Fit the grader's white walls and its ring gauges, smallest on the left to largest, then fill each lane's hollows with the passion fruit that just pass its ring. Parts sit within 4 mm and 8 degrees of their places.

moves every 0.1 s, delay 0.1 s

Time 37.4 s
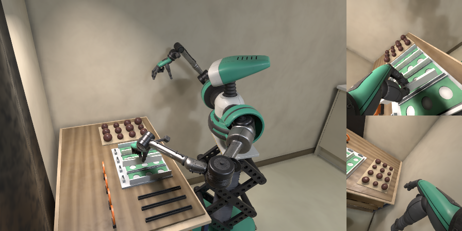C527 R491620629500600500401500489096t515488623i523606624m506606625r490540567l479539560e569629663 L472679487496600508536509407001t515463625i523448626m506447625r490457556l478458551e551640418

hold
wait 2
L507506503499498502500
L514511506499496504500
L514513505499497503500e513498493
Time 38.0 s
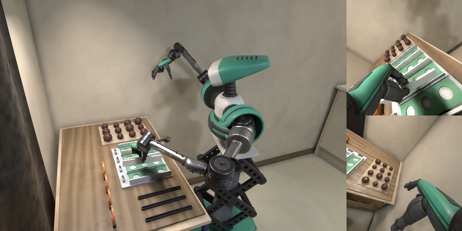C527 R491620629500600500401500489096t515488623i523606624m506606625r490540567l479539560e569629663 L473680488495600508537509407001t515463625i523448626m506447625r490457556l478458551e552640417

L509513503499498502500
L503508501
hold
hold
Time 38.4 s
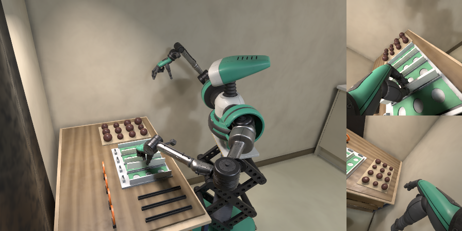C527 R491620629500600500401500489096t515488623i523606624m506606625r490540567l479539560e569629663 L477685489491599506540509409001t515463625i523448626m506447625r490457556l478458551e556640415

hold
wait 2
L500501501
L500503501
L501504500
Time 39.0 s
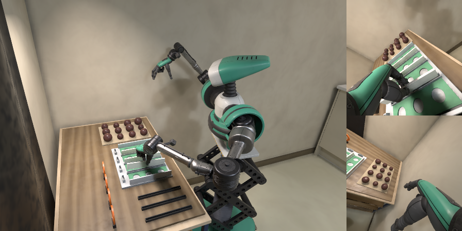C527 R491620629500600500401500489096t515488623i523606624m506606625r490540567l479539560e569629663 L476685489491599506539509409001t515463625i523448626m506447625r490457556l478458551e556640415

L501504500
L501504500501501500500
L501504500501501499500
L500504500501500498500
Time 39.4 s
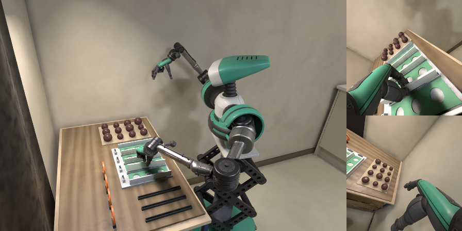C527 R491620629500600500401500489096t515488623i523606624m506606625r490540567l479539560e569629663 L477687489491599507539510408001t515463625i523448626m506447625r490457556l478458551e556641415

L500504500501500497500
L499504500501500497500
L499504500501500497500
L500504499
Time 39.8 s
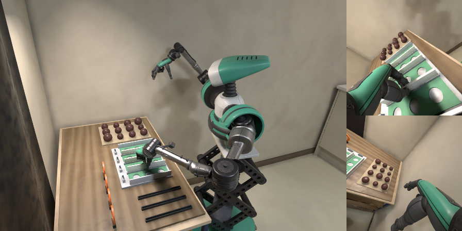C527 R491620629500600500401500489096t515488623i523606624m506606625r490540567l479539560e569629663 L477689489495600508539510408001t514463625i523448626m506447625r490457556l478458551e555642416

L500504500501500499500
L500503500
hold
hold
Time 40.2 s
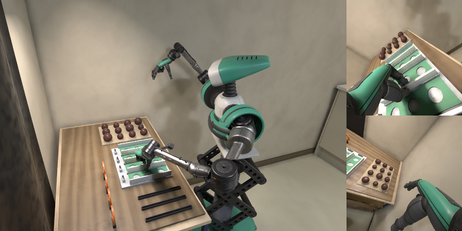C527 R491620629500600500401500489096t515488623i523606624m506606625r490540567l479539560e569629663 L477691489497600510539510409001t514463625i523448626m506447625r490457556l478458551e555643417

L500502500t501491497i499505498m500503498
L500503500t501500500i500501500m500501500
Lt500501500i500499500m500499500
Lt500501500i499498500m500498500
Lt500502500i500497500m500497500
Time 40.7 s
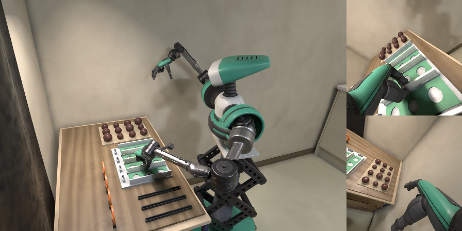C527 R491620629500600500401500489096t515488623i523606624m506606625r490540567l479539560e569629663 L477691489497600510539510409003t514465625i524447626m506446625r490457556l478458551e555643417

L500498500t500499500i499500500m499500500
L500487499500499500500t500504500i500495500m500495500r500501501l500500501
L498476496500497500500t500509499i500485500m500490500r500502504l500502504
L494471488500491500500t501511499i500485499m500487500r500501503l501503504
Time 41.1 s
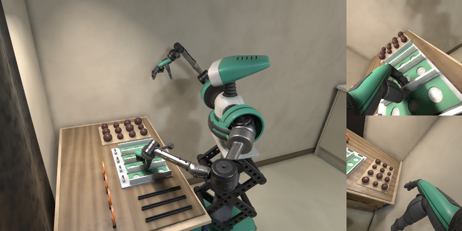C527 R491620629500600500401500489096t515488623i523606624m506606625r490540567l479539560e569629663 L477690489497600509540510409007t514466625i523445626m506444625r490457556l478458551e555642416

L489472479500485500500t501507500i501490499r500502506l500501504
L486472475500482500500r500501504l501500502
L486474475500481500500r500500504l500500502
L487478476499481500500r500500503
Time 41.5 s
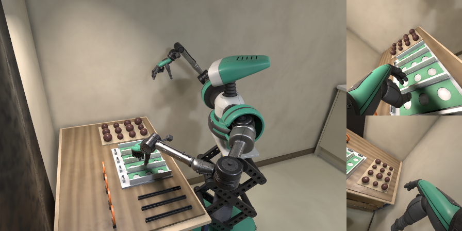C527 R491620629500600500401500489096t515488623i523606624m506606625r490540567l479539560e569629663 L472677482495600509557510418030t515476624i524431625m506431625r490459562l478460555e558638414

L488482478499481501500l500500502
L489486480500481501500r500500502e505489497
L489489481500482500500r500500502l501500502e505491497
L490493481500482500500
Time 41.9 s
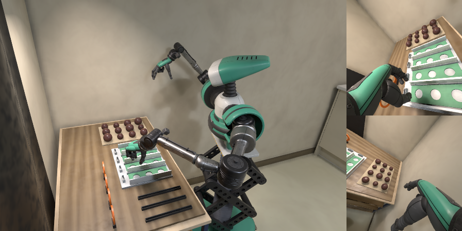C527 R491620629500600500401500489096t515488623i523606624m506606625r490540567l479539560e569629663 L467669472493599507577510438030t515476625i524431625m506431625r490459565l478460557e561634412

L490495482499481501500
L491497483499481501500l500500501
L491498484500481500500
L491499484500482500500
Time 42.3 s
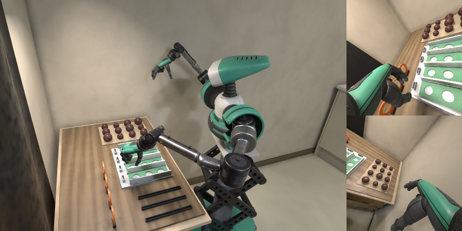C527 R491620629500600500401500489096t515488623i523606624m506606625r490540567l479539560e569629663 L462667464490599504592511461030t515476625i524431625m506431625r490459566l479461559e562632412

L491499484499482501500
L491500484499481501500
L491500485500481500500
L490500484500481500500
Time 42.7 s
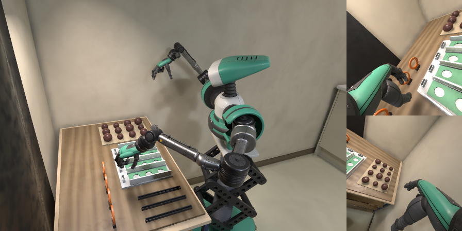C527 R491620629500600500401500489096t515488623i523606624m506606625r490540567l479539560e569629663 L458667457489599502599511489030t515476625i524431625m506431625r490459566l478461559e561632412

L489500482499481501500
L487500478499482501500
L485501474500482500500
L482502468500484500500
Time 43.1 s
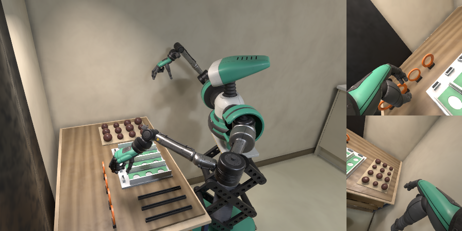C527 R491620629500600500401500489096t515488623i523606624m506606625r490540567l479539560e569629663 L454667450489599499598511513030t515476625i524431625m506431625r490459566l478461559e557633414

L480503465499488501500e490498505
L482504467499494501500
L486503474500498500500
L493502485
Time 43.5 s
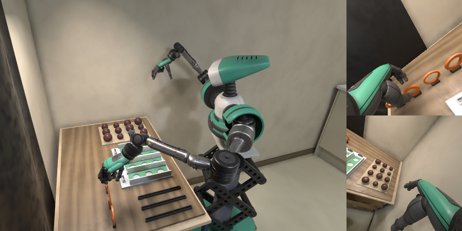C527 R491620629500600500401500489096t515488623i523606624m506606625r490540567l479539560e569628663 L444668435489599497593512534030t515476625i524431625m506431625r490459566l478461559e553632416

L497500495
hold
hold
hold
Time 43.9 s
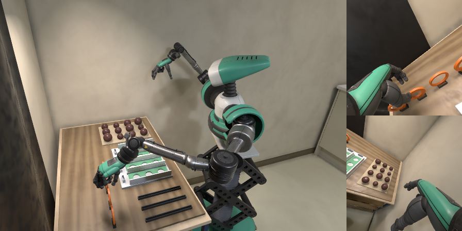C527 R491620629500600500401500489096t515488623i523606624m506606625r490540567l479539560e569629663 L442669431489599497593511534030t515476625i524431625m506431625r490459566l478461559e552633417

hold
L501511500500499500500t500494500i500505500m500504500
L501521500499498500500
L500523500t500494500i500505500m501504500
L500519500t500495500i500505500m501504500
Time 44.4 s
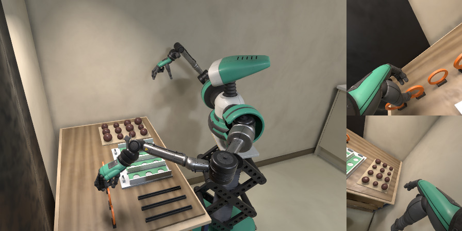C527 R491620629500600500401500489096t515488623i523606624m506606625r490540567l479539560e569629663 L443673431489599496593511535023t515472625i524434625m506434625r490459566l478461559e552634417

L500511500t500495500i500505500m500504500
L500504500t500495500i500505500m500505500
Lt500495500i500506500m500505500
Lt500495500i500505500m500505500
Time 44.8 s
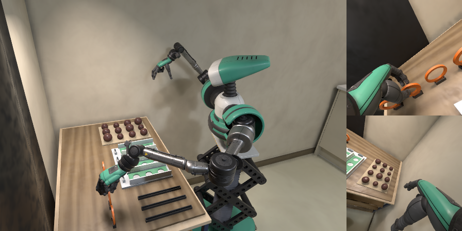C527 R491620629500600500401500489096t515488623i523606624m506606625r490540567l479539560e569629663 L442679431489599496593512536012t515466625i524440626m506439625r490459566l478461559e552636417

Lt500495500i500506500m500505500
Lt500495500i500506500m500505500
Lt500499499i499501499m500505500
Lt500493498i499504498m500501499r500500499
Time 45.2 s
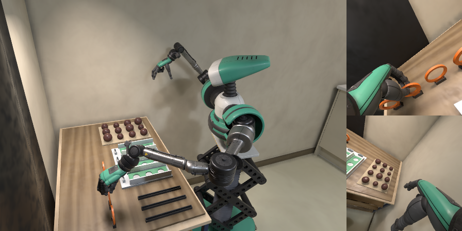C527 R491620629500600500401500489096t515488623i523606624m506606625r490540567l479539560e569629663 L442679431489599496593512536003t515463625i524445626m506444625r490459566l478461559e552636417

Lt501485495i498506497m499503497r500500497l500500498
Lt502479493i498509497m499505497
L501498500t502480492m499507496r500500497l501500497
L501491500t502482493i498511496m500508496r500500497
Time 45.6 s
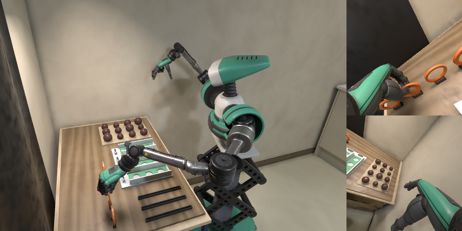C527 R491620629500600500401500489096t515488623i523606624m506606625r490540567l479539560e569629663 L442679431489599496593512536001t515461625i524445626m506444625r490459564l478460558e552636417

L500484501r500500497l501499498
L501481507i497511496r500500497l501499498
L503481515
L505481528i497510496r500500497l500500498e497492501
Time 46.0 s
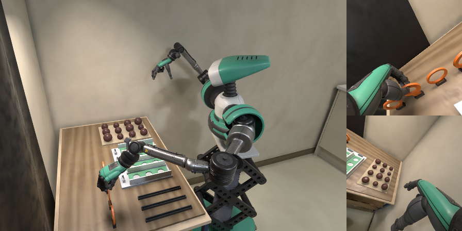C527 R491620629500600500401500489096t515488623i523606624m506606625r490540567l479539560e569629663 L443673432489599496593512536001t515461625i525446626m507444625r490459561l479460555e552635417

L507483539
L508489545r500499497l500500498
L508496547
L509501546
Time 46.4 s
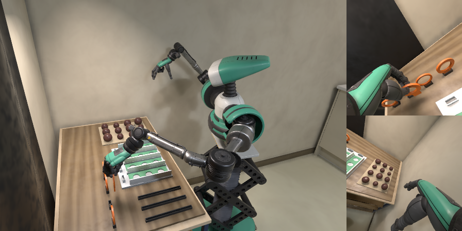C527 R491620629500600500401500489096t515488623i523606624m506606625r490540567l479539560e569629663 L446667447489599496593512536001t515461625i524446626m507444625r490459558l479460553e549632418

L508503542i497509496r499499499l500499499
L506504534e487500509
L504504525e490498507
L503502513
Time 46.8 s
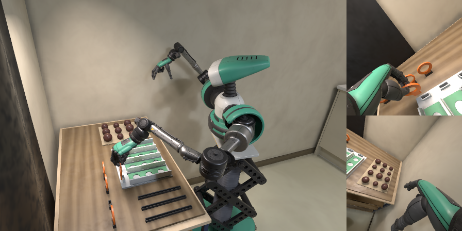C527 R491620629500600500401500489096t515488623i523606624m506606625r490540567l479539560e569629663 L449668463489599496593512536001t515461625i524446626m507444625r490458557l479459552e544633422

hold
hold
L500500500
hold
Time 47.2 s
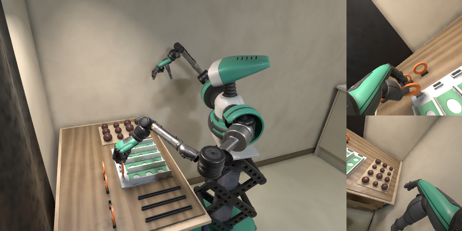C527 R491620629500600500401500489096t515488623i523606624m506606625r490540567l479539560e569629663 L450668468489599496593512536001t515461625i523446626m507444625r490458556l478459551e543633423

hold
hold
hold
L500500500501498500500
L500502500501496498500
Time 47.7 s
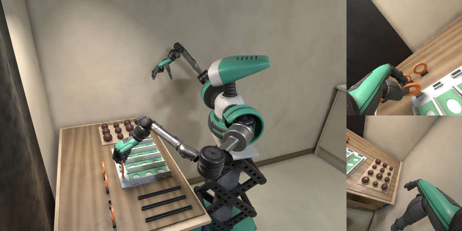C527 R491620629500600500401500489096t515488623i523606624m506606625r490540567l479539560e569629663 L450668468489599496593512536001t515461625i523446626m507444625r490458556l478459551e543633423

L500504500501496498500
L500504500
L500505500
L500505500
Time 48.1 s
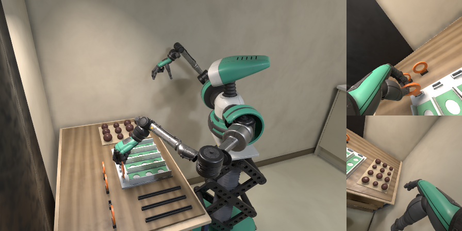C527 R491620629500600500401500489096t515488623i523606624m506606625r490540567l479539560e569629663 L450670468491600497591509540001t515461625i523446626m507444625r490458556l478459551e542634424

L500505500
L500505500
L501505500
L501505500
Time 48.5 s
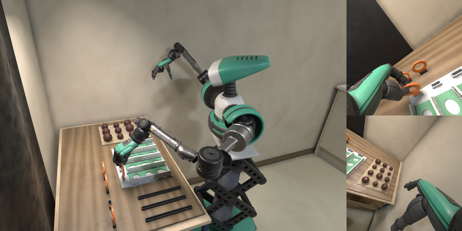C527 R491620629500600500401500489096t515488623i523606624m506606625r490540567l479539560e569629663 L450672468491600497591509540001t515461625i523445626m507444625r490458556l478459551e542634424

L500505499
L500505500
L500505500
L500505500
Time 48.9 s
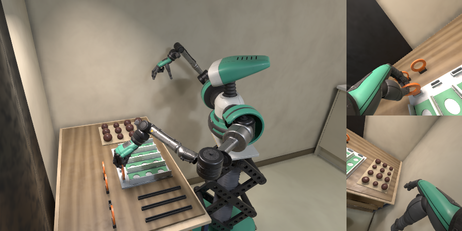C527 R491620629500600500401500489096t515488623i523606624m506606625r490540567l479539560e569629663 L450674468491600497591509540001t515461625i523446626m507444625r490458556l478459551e542635424

L500504500
hold
hold
hold
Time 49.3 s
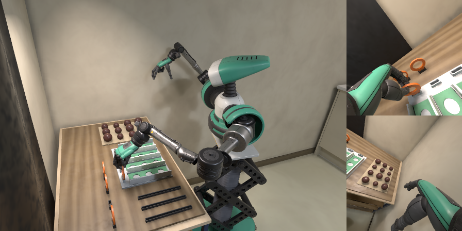C527 R491620629500600500401500489096t515488623i523606624m506606625r490540567l479539560e569629663 L450676468491600497591510540001t515461625i524445626m507444625r490458556l478459551e542636424

L500502500t502488496i499506498m499505498
L500503500t500497499i500501499m500501499
Lt500501500i500499500m500499500
Lt500501500i500499500m500499500
Lt500502500i500498500m500498500
L500499500t500499500i499500500m500500499
L498489500t500504500i499496500m500496500
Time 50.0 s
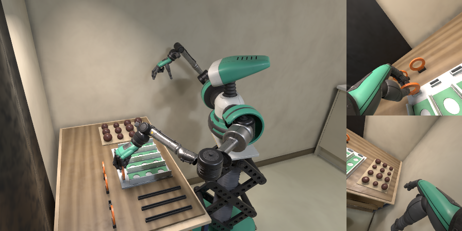C527 R491620629500600500401500489096t515488623i523606624m506606625r490540567l479539560e569629663 L450677468491600497591509540005t515463625i524444626m507443625r490458556l478459551e542636424

L493479502t500509500i500491500m500491501r500502503l500501502
L479476505500501501500t500512500i501488500m500488501r500502506l501502506
L466479509500503501500m500492501
L458488511499503501500m499496500r500500503l500501502e474493526
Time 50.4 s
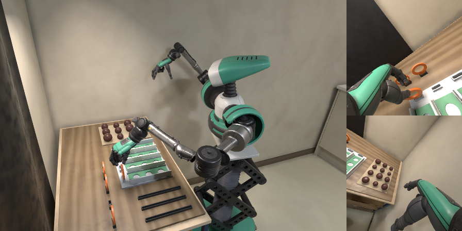C527 R491620629500600500401500489096t515488623i523606624m506606625r490540567l479539560e569629663 L446670469491600497591510540021t515471625i523435626m507434625r490460559l478460554e539634426

L457498511499503502500r500500502l500500502e475495528
L464503509r500500502
L475505506
L487504503r500500502l501500502
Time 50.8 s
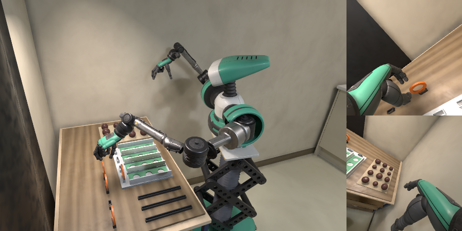C527 R491620629500600500401500489096t515488623i523606624m506606625r490540567l479539560e569629663 L429668474489599497593511536029t515475625i524431626m506430625r490460563l478461558e528632438

Lr500500502
L500500499
hold
hold
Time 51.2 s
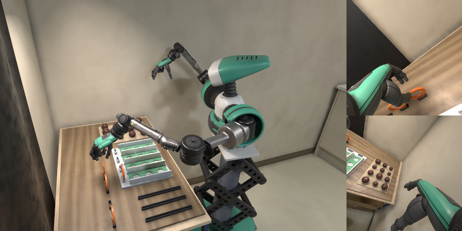C527 R491620629500600500401500489096t515488623i523606624m506606625r490540567l479539560e569629663 L425669475489599497593512536030t514476625i524431626m506430625r490460566l479461560e526633441

hold
hold
hold
hold
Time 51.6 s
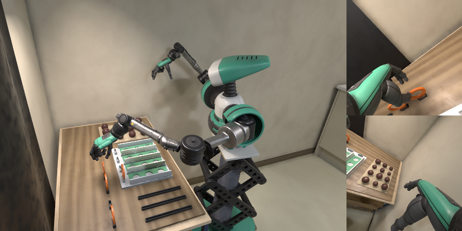C527 R491620629500600500401500489096t515488623i523606624m506606625r490540567l479539560e569629663 L425669475489599497593512536030t514476625i524431626m506430625r490460566l479461560e527633441

L500510500t501494500i500506500m500505500
L500521500t501493500
L500524500t500493500i500506500m500505500
L500520500t500494500i500507500m500505500
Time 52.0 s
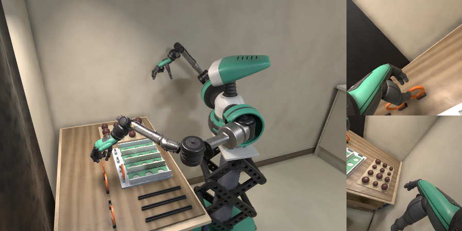C527 R491620629500600500401500489096t515488623i523606624m506606625r490540567l479539560e569629663 L425673475489599497593512536022t515471625i524435626m506434625r490460566l479461560e527635441

L500511500t500494500i500506500m500505500
Lt500494500i500507500m500505500
Lt500494500i500507500m500505500
Lt500494500i500507500m500505500
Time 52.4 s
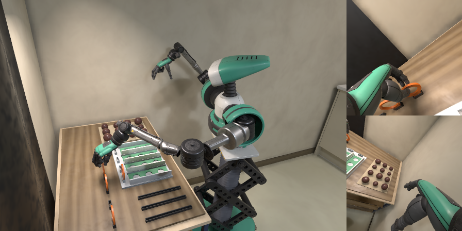C527 R491620629500600500401500489096t515488623i523606624m506606625r490540567l479539560e569629663 L425679475489599497593512536008t515464625i524442626m506440625r490460566l479461560e527637441

Lt500498499i499502499m500505500
Li499502499m500505500
Lt500493498i498507498m500502499
Lt501484496i499507498m500502498r500500498l500500498
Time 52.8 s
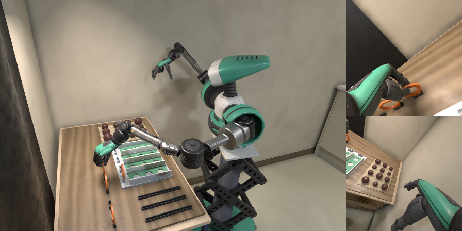C527 R491620629500600500401500489096t515488623i523606624m506606625r490540567l479539560e569629663 L425678475489599497593512536003t515464625i524447626m506445626r490460566l479461560e527637441

Lt502477493i498509497m500504497r500500497
Lt503476491i497511496m500506496l501500497
L500499500t502478491r500500497
L500491500t502479492r500500497l501499497
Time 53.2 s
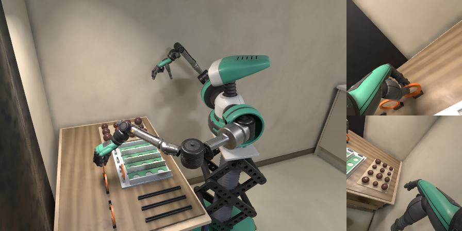C527 R491620629500600500401500489096t515488623i523606624m506606625r490540567l479539560e569629663 L425678475489599497593512536001t515462625i524447627m506445625r490460563l479461558e527637441

L501482501i497513495m499507497
L507476505r500500497l500500498e501488496
L516476509l500500498
L527481517t504479492i497510496m499509496r500499497l500500498
